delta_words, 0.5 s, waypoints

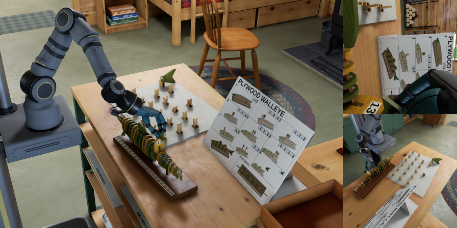R -43 892 1285, 37 77 -51, 81 -1 58, 1, tips 12 32 104, 17 46 105, 4 46 105. Base. Camera 1059, 0 53 85, 100 0 0

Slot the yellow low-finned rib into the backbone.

R down 5 close 1t501511496i500492497m500496498 B500499500
